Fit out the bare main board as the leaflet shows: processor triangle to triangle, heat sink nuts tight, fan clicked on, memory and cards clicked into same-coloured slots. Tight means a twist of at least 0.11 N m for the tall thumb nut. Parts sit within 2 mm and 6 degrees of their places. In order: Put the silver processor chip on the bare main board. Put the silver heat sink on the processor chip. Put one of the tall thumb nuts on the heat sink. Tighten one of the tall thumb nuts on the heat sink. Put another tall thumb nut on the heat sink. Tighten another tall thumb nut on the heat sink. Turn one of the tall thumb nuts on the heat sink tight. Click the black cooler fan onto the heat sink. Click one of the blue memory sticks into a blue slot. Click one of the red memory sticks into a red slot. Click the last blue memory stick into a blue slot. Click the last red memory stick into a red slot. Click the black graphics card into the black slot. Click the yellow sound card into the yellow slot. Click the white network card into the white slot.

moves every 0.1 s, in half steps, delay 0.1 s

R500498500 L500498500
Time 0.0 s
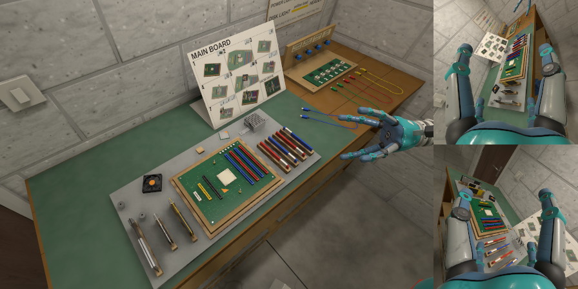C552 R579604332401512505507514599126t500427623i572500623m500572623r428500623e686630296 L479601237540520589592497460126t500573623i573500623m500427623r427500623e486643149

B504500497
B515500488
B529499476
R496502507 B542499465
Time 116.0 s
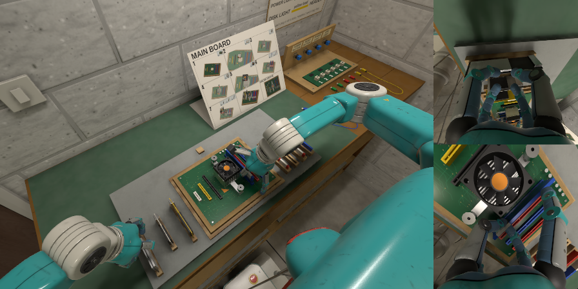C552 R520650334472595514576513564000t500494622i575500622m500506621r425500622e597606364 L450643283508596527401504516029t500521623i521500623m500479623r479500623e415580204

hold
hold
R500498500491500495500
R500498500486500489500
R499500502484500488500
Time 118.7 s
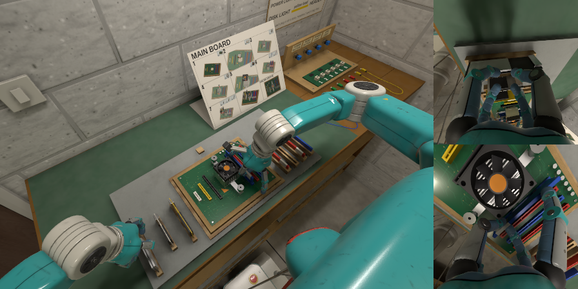C552 R520650334479598504576513563004t500491623i576500622m500508622r425500622e596605364 L449643284508596527401504516029t500521623i521500623m500479623r479500623e415580204

R501486498t500499499
R503478499m500500499
R510458506t500499500i501500499r499500499
R523444516504502500500t500498501i511500494m500502502r490500495
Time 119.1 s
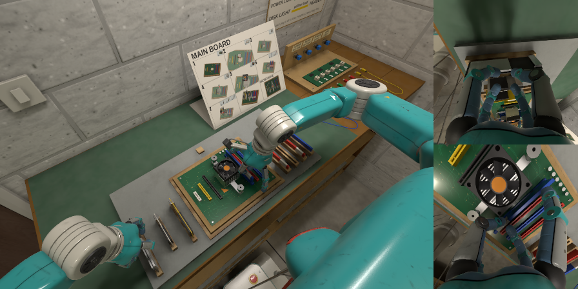C552 R520646334479598504576513563006t500490622i576500622m500509621r425500622e595603365 L449643283508596527401504516029t500521623i521500623m500479623r479500623e415580204

R547456535511502502500t500498501i512500494m500503502r486500492
R568478554514502499500t500498501i511500493m500503502r487500493
R579490563513502498500i511500492r490500493
R580492566508502498500t500499500r492500494
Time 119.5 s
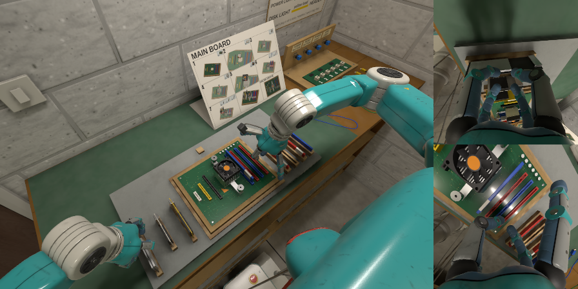C552 R531639344479597512577508563011t500488623i587500616m500512623r411500614e606597367 L450643284508596527401504516029t500521623i521500623m500479623r479500623e415580204

R580496566499500495500t500499500i507500494r494500495
R578498565490500489500i504500497m500501500
R577502567483500485500
R573506565479500485500
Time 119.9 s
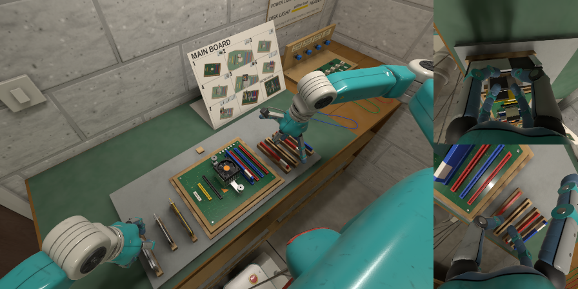C552 R549639358485598510578506562012t500487623i596500609m500513623r405500609e626591365 L450643283508596527401504516029t500521623i521500623m500479623r479500623e415580204

R562522553479500488500
R545536538485500491500
R524544522492500493500
R510542506498500496500
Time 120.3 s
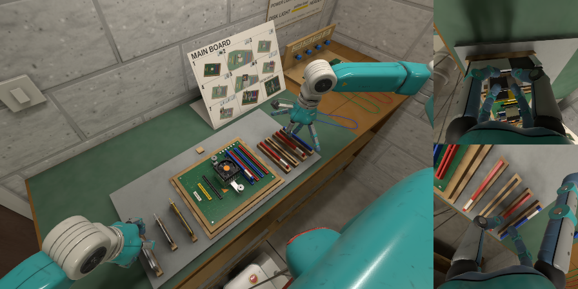C552 R561645368493600496578508562013t500487623i596500609m500513623r404500609e636589362 L450643283508596527401504516029t500521623i521500623m500479623r479500623e415580204

R503526499
R501508498500500500500
hold
hold
hold
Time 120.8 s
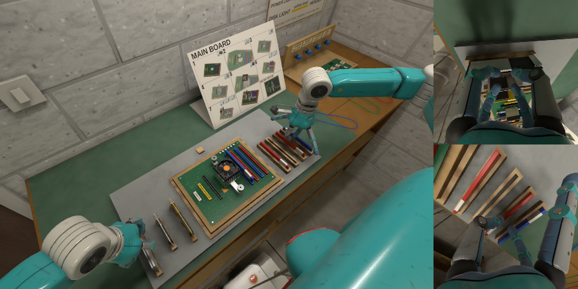C552 R561650369494600495578507562013t500487623i596500609m500513623r404500609e636592362 L449643283508596527401504516029t500521623i521500623m500479623r479500623e415580204

hold
R501508498
R502518497
R502516497
R501510498e497500501
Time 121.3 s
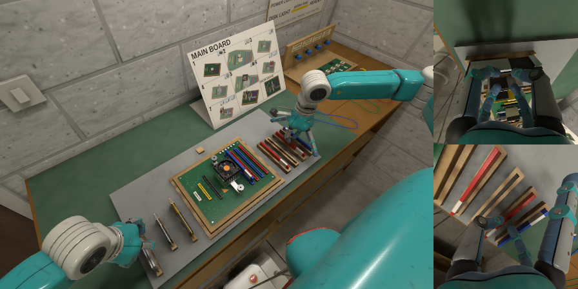C552 R561653368494600495578507562013t500487623i596500609m500513623r404500609e636593362 L450643283508596527401504516029t500521623i521500623m500479623r479500623e415580204

R501512498
R501516498
R501514498
R501508498t500504500m500497500
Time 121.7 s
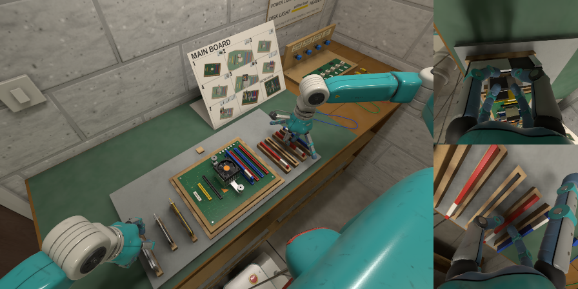C552 R561656368494600495578507562013t500487623i596500609m500513623r404500609e636594362 L450643283508596527401504516029t500521623i521500623m500479623r479500623e415580204

R501504498t500505500m500496500
Rt500505500m500496500
R502498501t500505500m500495500
Rt500505500m500495500
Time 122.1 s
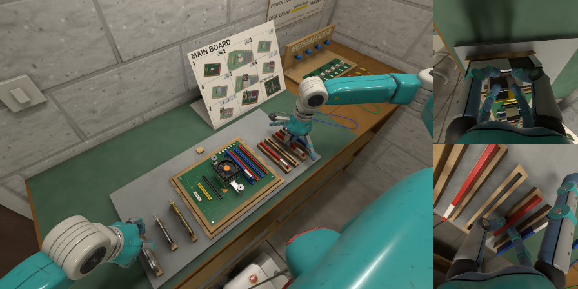C552 R561657368494600495578508562005t500492623i596500609m500510623r404500609e636594362 L450643283508596527401504516029t500521623i521500623m500479623r479500623e415580204

Rt500501499m500499499
Rt500511493i499500501m500485490r502500502
R501492498t500520484i496500503m500472477r504500504
R501482498t500526479i494500505m500467469r505500504
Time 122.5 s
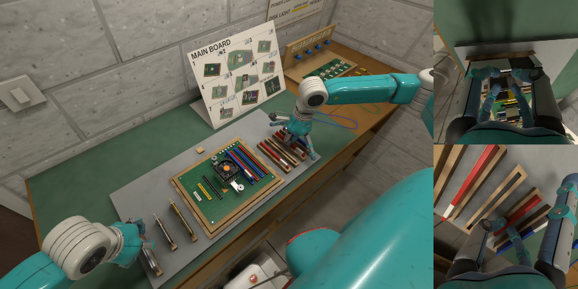C552 R561657368494600495578508562001t500493623i596500609m500507622r405500609e636594362 L450643283508596527401504516029t500521623i521500623m500479623r479500623e415580204

R501466498t500524480i495500504m500468470r506500504
R497458498i495500504r505500504
R478458487t500523481i495500504r506500504
R454464472i494500504r506500504
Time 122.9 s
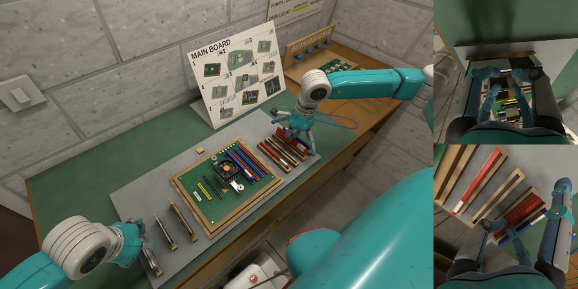C552 R560650368494600495578507562000t500495622i589500614m500507622r411500614e636592362 L450643283508596527401504516029t500521623i521500623m500479623r479500623e415580204

R430476458
R415488452t500523482r506500503
R408494448i496500502m500467471r506500503
R408498448i495500503r506500503
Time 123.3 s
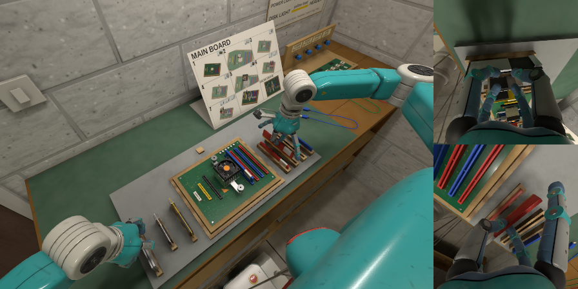C552 R544646359494600495578507562000t500495622i584500618m500507622r418500619e623594366 L450643283508596527401504516029t500521623i521500623m500479623r479500623e415580204

R409500446i495500503r505500503
R412502448500500500500
R428502457
R448502469
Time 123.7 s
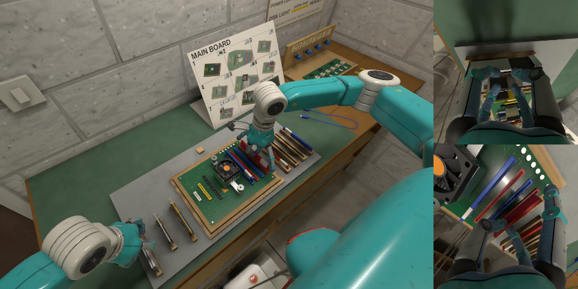C552 R525647348495600495578507562000t500495622i579500621m500507622r423500622e601598366 L449643283508596527401504516029t500521623i521500623m500479623r479500623e415580204

R474500485
R492498493
hold
hold
R498500496503500499500
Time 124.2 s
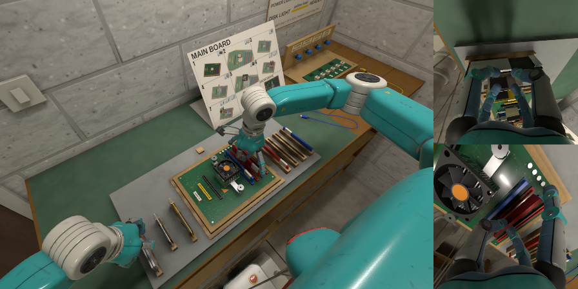C552 R520648345495600495578507562000t500495622i578500621m500507622r424500622e593599365 L450643284508596527401504516029t500521623i521500623m500479623r479500623e415580204

R491502495507500497500
R491502495505500499500
R497502498
hold
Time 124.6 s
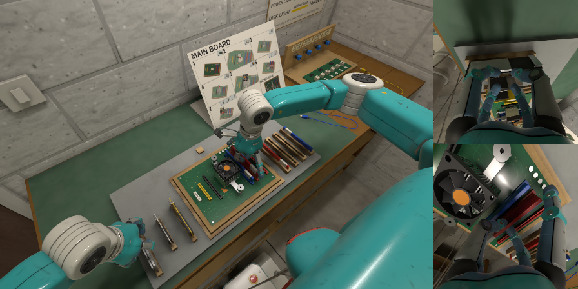C552 R518648344496600498578504562000t500495622i578500621m500507622r424500622e591599365 L449643283508596527401504516029t500521623i521500623m500479623r479500623e415580204

R503500499
R501502498
R501504498
R501504498
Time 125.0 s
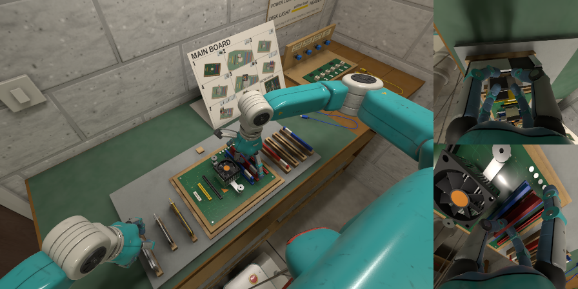C552 R518649345496600498578505562000t500495622i578500621m500507622r424500622e591600365 L449643283508596527401504516029t500521623i521500623m500479623r479500623e415580204

R501504498
R501502498
hold
hold
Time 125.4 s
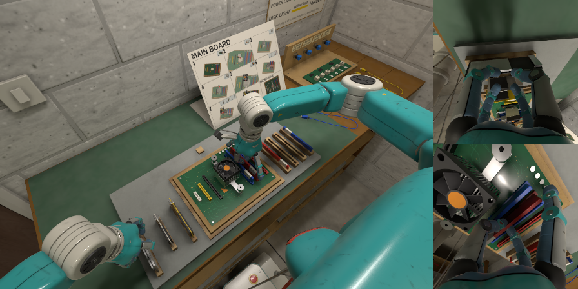C552 R518651344495600498578505562000t500495622i578500621m500507622r424500622e591600365 L450643283508596527401504516029t500521623i521500623m500479623r479500623e415580204

R501506498
R501512498
R503516499
R503522499
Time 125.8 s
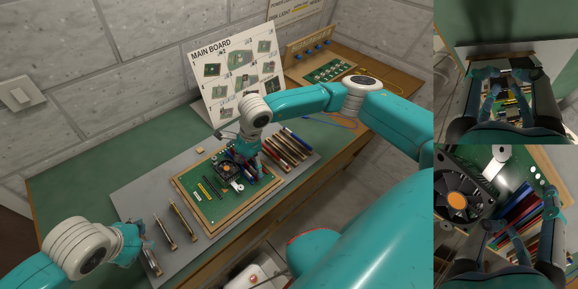C552 R518651344495600499578505562000t500495622i578500621m500507622r424500622e591601365 L450643283508596527401504516029t500521623i521500623m500479623r479500623e415580204

R503524499
R503526499
R503528499
hold
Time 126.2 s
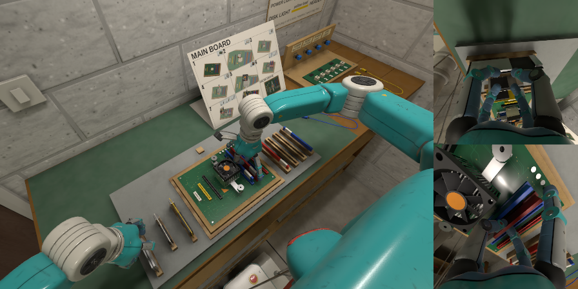C552 R518651344494600499578505562000t500495621i578500621m500507621r424500622e591601364 L450643283508596528401504516029t500521623i521500623m500479623r479500623e415580204

R503520499
R503510499
R503500499
R503494499
R503494499
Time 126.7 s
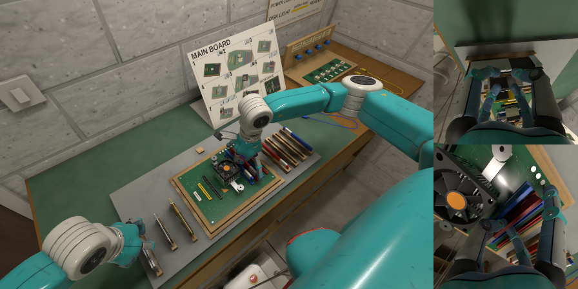C552 R518651344495600498578505562000t500494622i578500621m500507621r424500622e591601365 L450643283508596527401504516029t500521623i521500623m500479623r479500623e415580204

hold
Rt500524480m500468471r499500499
hold
Rt500519486m500474480
R503494499t500507496m500490494r500500501
Rt500499500m500501500r501500501
R501492498t500498500m500502500
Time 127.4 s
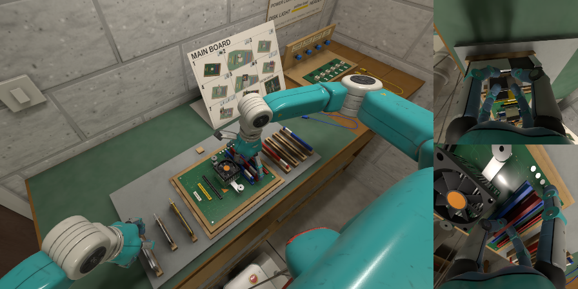C552 R518651344496600498578505562000t500493622i578500621m500507622r423500621e591600365 L449643284508596527401504516029t500521623i521500623m500479623r479500623e415580204

R501490498t500497500m500503500
R499484497t500498499
R501478498500504500500
R513478505500522504500t500499500i503500498r496500498
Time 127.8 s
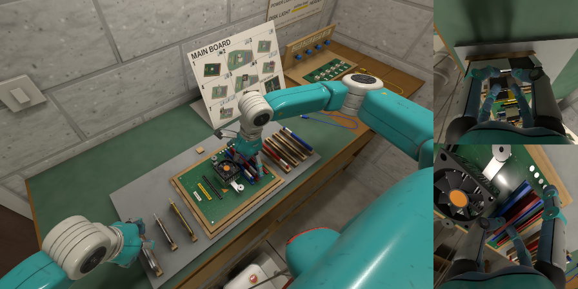C552 R518649344496600498578505562007t500490623i578500621m500510622r425500622e591600365 L449643284508596527401504516029t500521623i521500623m500479623r479500623e415580204

R527480514500542507500t500498501i510500494m500502501r490500494
R537486520500558512500t500498501i513500491m500502501r489500494
R541494522501568514500i513500491m500502501r486500491
R542498523501574514500t500499500r488500491
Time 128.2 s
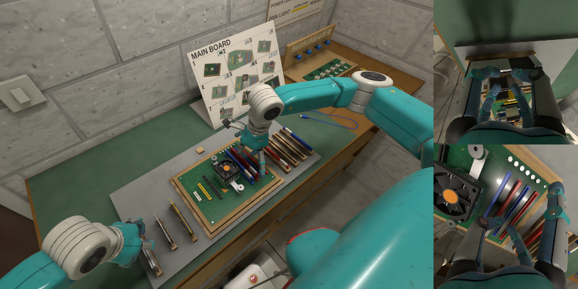C552 R523645347490600500592509537010t500488623i586500616m500511623r417500618e598599366 L450643284508596527401504516029t500521623i521500623m500479623r479500623e415580204

R543498521499574513500t500499500i506500495
R545496522500574512500m500501500r497500497
R544498524500574512500r497500497
R542498523498574511500i502500498
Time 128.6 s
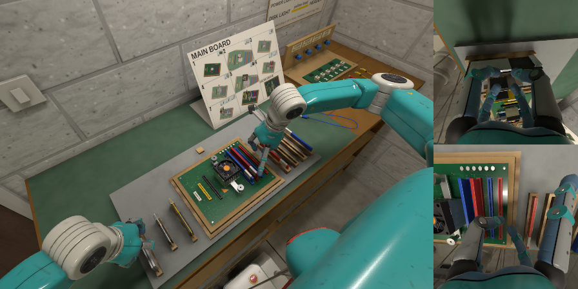C552 R532645353482598508597519483012t500487623i595500610m500512623r408500612e612601366 L450643284508596527401504516029t500521623i521500623m500479623r479500623e415580204

R542500523498574508500r494500495
R542502523499574506500
R542502523497574505500r497500497
R541502525495576504500r498500498
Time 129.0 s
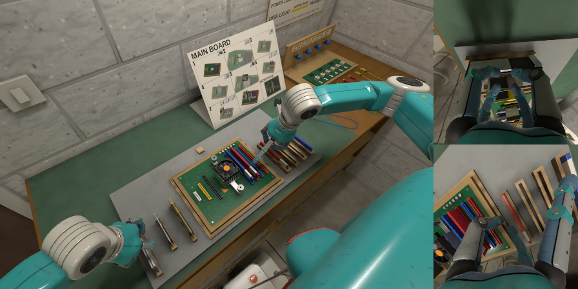C552 R541646358483597517571524434013t500487623i594500610m500513623r405500610e621602364 L450643283508596527401504516029t500521623i521500623m500479623r479500623e415580204

R540502523495576504500
R542504523493574503500r499500499
R542504523492574502500
R541504525492574502500
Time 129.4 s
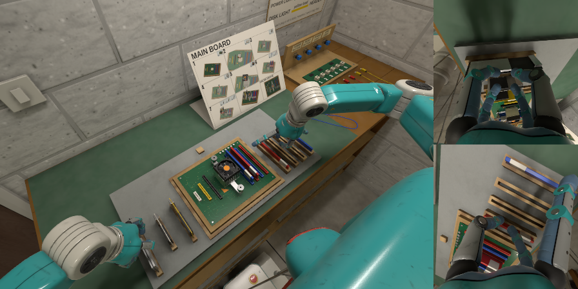C552 R550647364491597520524522405013t500487623i594500610m500513623r404500608e627604363 L449643283508596527401504516029t500521623i521500623m500479623r479500623e415580204

R541504525490574501500
R541504525490574501500
R541506525490574501500
R541506525490574501500e523482497
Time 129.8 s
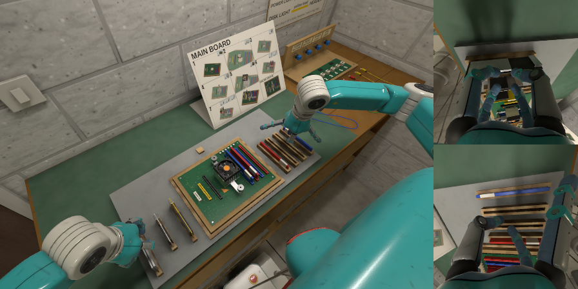C552 R559648369500599515469514406013t500487623i594500610m500513623r404500608e632605361 L450643283508596527401504516029t500521623i521500623m500479623r479500623e415580204

R538504522488570500500e524476498
R531502518491554499500
R521502512495538501500
R511500504497520501500
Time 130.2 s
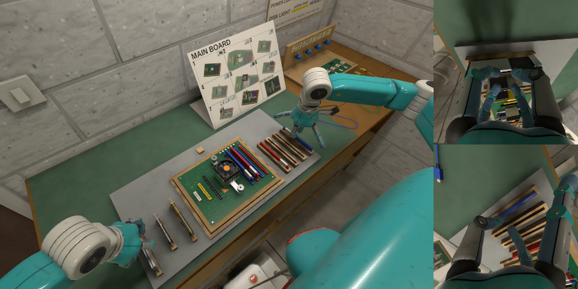C552 R567650374505600506428508432013t500487623i594500610m500513623r404500608e636602360 L449643284508596527401504516029t500521623i521500623m500479623r479500623e415580204

R504498500
hold
hold
R502508497
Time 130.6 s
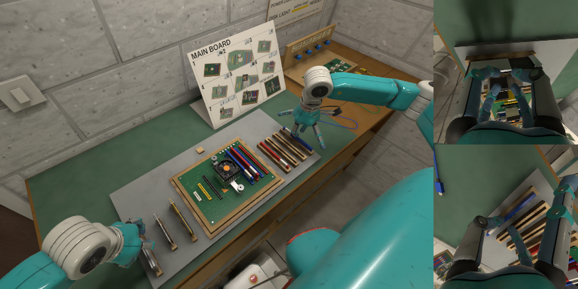C552 R569650375506600504422507438013t500487623i594500610m500513623r404500608e637602359 L449643283508596527401504516029t500521623i521500623m500479623r479500623e415580204

R503520495
R502524497
R501520498
R501514498
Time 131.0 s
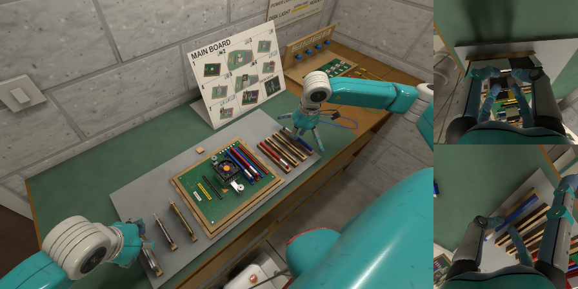C552 R569655374506600504422507438013t500487623i594500610m500513623r404500608e638604359 L450643283508596527401504516029t500521623i521500623m500479623r479500623e415580204

R501510498t500504500i502500498m500496500
Rt500505500
R500500500t500505500m500495500
Rt500505500m500495500
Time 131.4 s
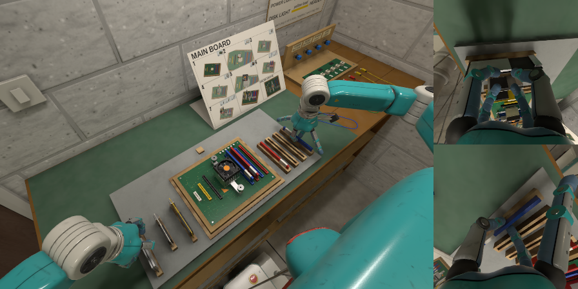C552 R569657374506600504422507438006t500491623i594500610m500510623r404500608e638605358 L450643283508596527401504516029t500521623i521500623m500479623r479500623e415580204

R501498498t500505500m500497500
R501498498t500505497i502500498m500492495r501500501
R501498498t500515489i499500500m500477483r504500504
R501492498t500523481i497500502m500467470r505500504
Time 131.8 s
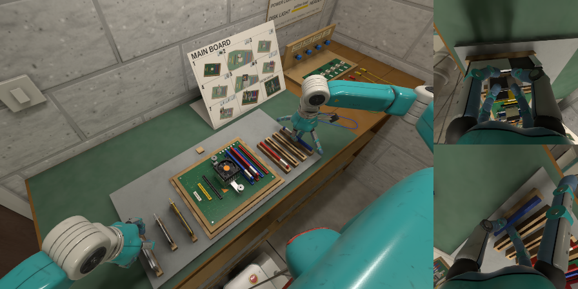C552 R569657374505600504422507438002t500493623i594500611m500508623r404500609e638605358 L450643283508596527401504516029t500521623i521500623m500479623r479500623e415580204

R501480498t500524480i495500504m500466469r505500504
R500466500i496500503r505500504
R498458499500496500500i497500502r505500504
R491460492499478502500r506500504
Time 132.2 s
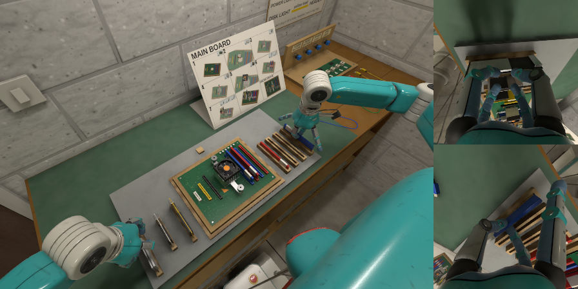C552 R569652374505600504422507438000t500495622i586500617m500507622r410500614e638603359 L450643283508596527401504516029t500521623i521500623m500479623r479500623e415580204

R480466486497460501500t500523482r506500504
R471476483496442500500i501500499r506500504
R466486480496430500500r506500503
R465492477497426501500
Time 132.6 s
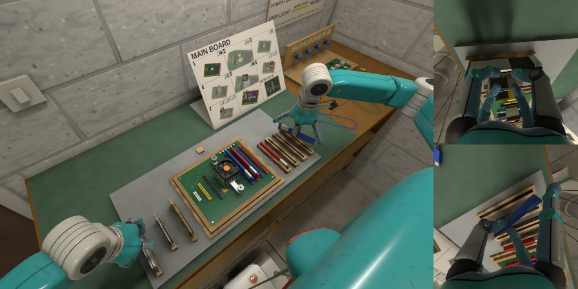C552 R564646371504600504448505415000t500495622i582500619m500507622r417500618e635601361 L450643283508596527401504516029t500521623i521500623m500479623r479500623e415580204

R465494477497426501500
R462494478497426501500r504500502
R462494478497426501500
R464494479497424501500
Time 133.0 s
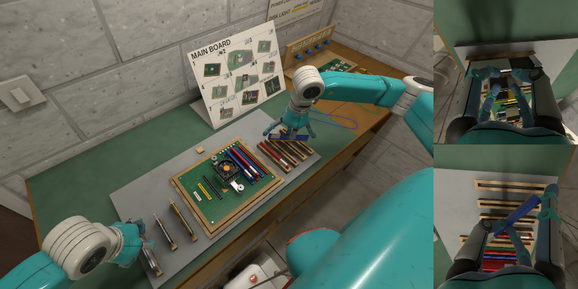C552 R556646367501600503501503400000t500495622i581500620m500507622r422500621e628601363 L450643283508596527401504516029t500521623i521500623m500479623r479500623e415580204

R464494479497424501500
R465496477496426502500
R465496477498426503500
R465498477499426502500
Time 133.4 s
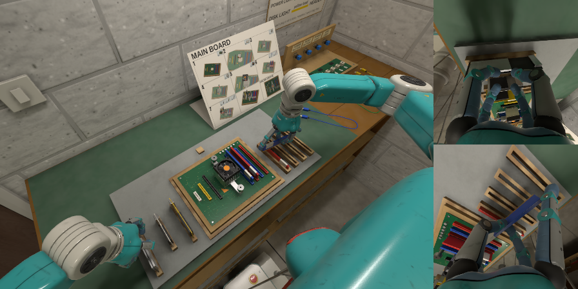C552 R548645362499600501555501416000t500495622i581500620m500507622r424500622e621601365 L449643283508596527401504516029t500521623i521500623m500479623r479500623e415580204

R464498479501426503500
R462500478501426503500
R462500478499424502500
R464500479499424502500
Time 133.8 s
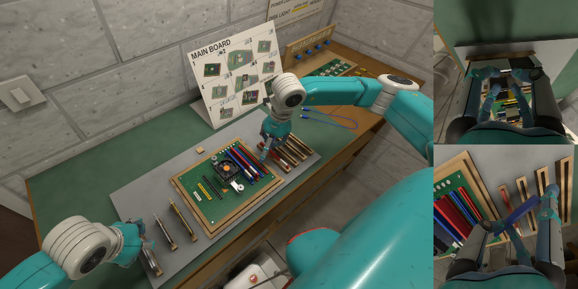C552 R539646357497600500591503459000t500495622i581500620m500507622r424500622e614601366 L450643283508596527401504516029t500521623i521500623m500479623r479500623e415580204

R464500479500426504500
R465500477500426504500
R465500477501426503500
R464502479501426503500
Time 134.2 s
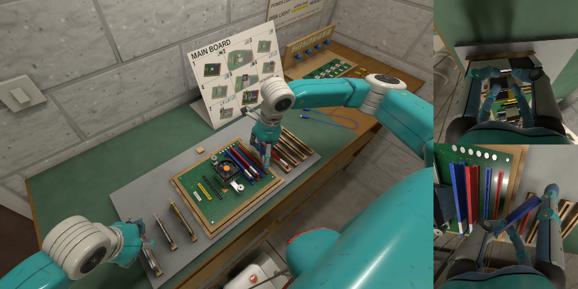C552 R531646353496600498599505514000t500495622i581500620m500507622r424500622e606601366 L450643283508596527401504516029t500521623i521500623m500479623r479500623e415580204

R466502480500430504500
R474500485500444504500
R484498488501462503500
R492498493502480501500
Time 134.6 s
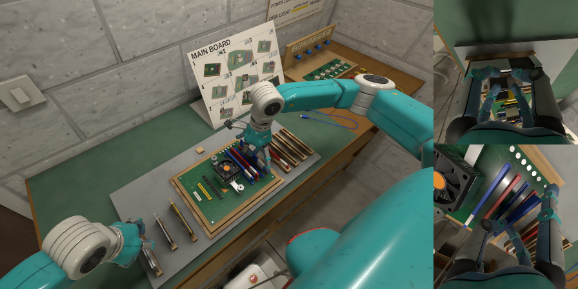C552 R525647349495600496582507557000t500495622i581500620m500507622r424500622e599601366 L449643284508596527401504516029t500521623i521500623m500479623r479500623e415580204

hold
hold
hold
R495500497500500500500
R490504494501500498500
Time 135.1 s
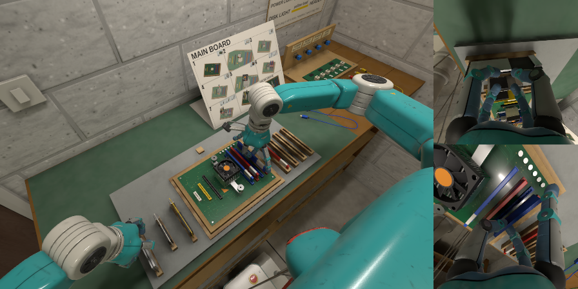C552 R524647348495600496578507562000t500495622i581500620m500507622r424500622e598600366 L450643284508596527401504516029t500521623i521500623m500479623r479500623e415580204

R491504495
R498502499
R501502498
R501502498
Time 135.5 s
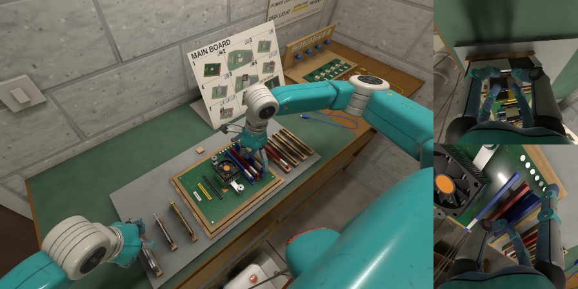C552 R522648348495600496578506562000t500495622i581500620m500507622r424500622e596601365 L449643283508596527401504516029t500521623i521500623m500479623r479500623e415580204

R501502498
R501504498
R503504499
R501504498
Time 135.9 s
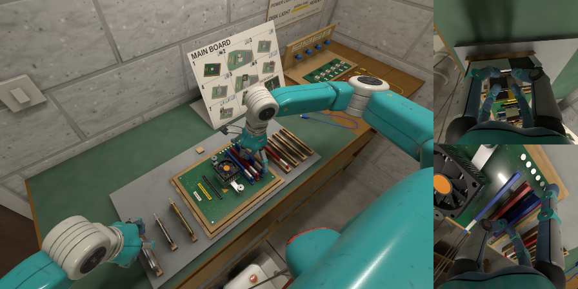C552 R522650348495600496578506562000t500495622i581500620m500507622r424500622e596602365 L449643284508596527401504516029t500521623i521500623m500479623r479500623e415580204

hold
hold
hold
R501506498
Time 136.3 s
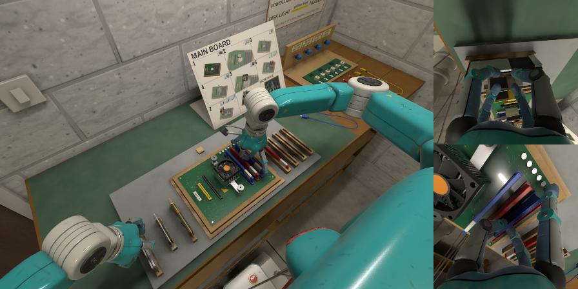C552 R522650348495600496578506562000t500495622i581500620m500507622r424500622e596602365 L450643283508596527401504516029t500521623i521500623m500479623r479500623e415580204

R501512498
R503516499
R503522499
R503524499
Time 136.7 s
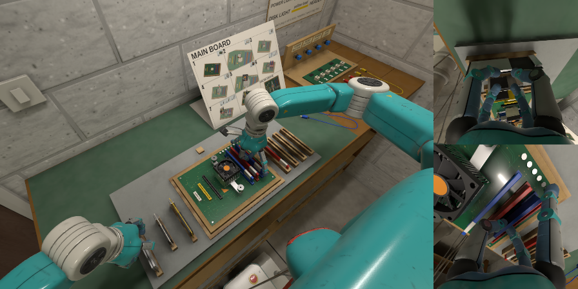C552 R522651348495600497578506562000t500495622i581500620m500507622r424500622e596602365 L450643283508596527401504516029t500521623i521500623m500479623r479500623e415580204

R503526499
R503528499
hold
R503518499
R503508499
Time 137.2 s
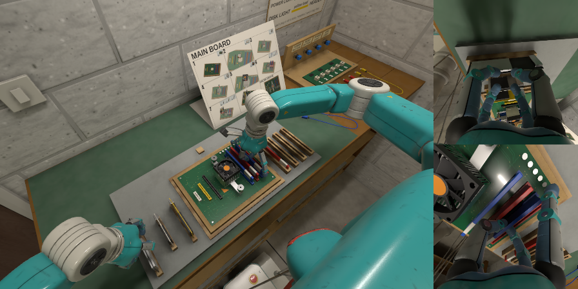C552 R522651348494600497578506562000t500495621i581500620m500507621r424500622e596603365 L450643283508596528401504516029t500521623i521500623m500479623r479500623e415580204

R502500501
R503494499
R503494499
hold
